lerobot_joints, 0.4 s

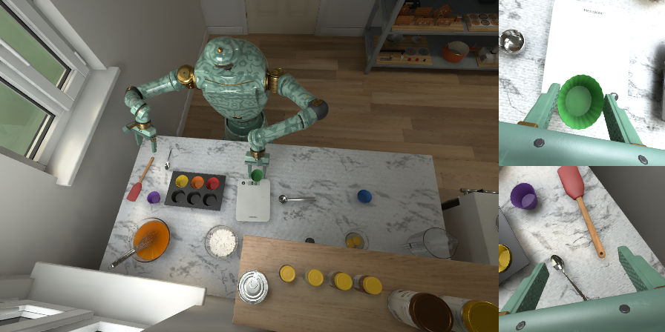R joints 84 71 -42 121 -158 132 12, 517 -392 1013, 47 -17 -86, -36 -93 -1, 91. L joints 126 43 -105 110 -129 85 45, 603 184 964, 52 -2 -85, -2 -100 1, 56. Torso joints 201. Base. Camera 1008 290 2055, -38 -12 -92, -12 99 -8
{"right_j1.pos": 84.2, "right_j2.pos": 70.8, "right_j3.pos": -41.9, "right_j4.pos": 121.0, "right_j5.pos": -157.9, "right_j6.pos": 131.8, "right_j7.pos": 12.1, "right_grip.pos": 83, "left_j1.pos": 126.2, "left_j2.pos": 43.3, "left_j3.pos": -104.7, "left_j4.pos": 110.4, "left_j5.pos": -129.3, "left_j6.pos": 84.7, "left_j7.pos": 45.0, "left_grip.pos": 51, "t1.pos": 200.5, "forward.pos": 0.0, "left.pos": 0.0, "turn_left.pos": 0.0}

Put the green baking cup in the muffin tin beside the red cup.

{"right_j1.pos": 83.9, "right_j2.pos": 70.8, "right_j3.pos": -41.8, "right_j4.pos": 121.0, "right_j5.pos": -157.8, "right_j6.pos": 131.5, "right_j7.pos": 12.2, "right_grip.pos": 83, "left_j1.pos": 121.7, "left_j2.pos": 28.7, "left_j3.pos": -102.0, "left_j4.pos": 94.1, "left_j5.pos": -123.6, "left_j6.pos": 77.6, "left_j7.pos": 35.9, "left_grip.pos": 50, "t1.pos": 201.7, "forward.pos": 0.0, "left.pos": -0.1, "turn_left.pos": 0.0}
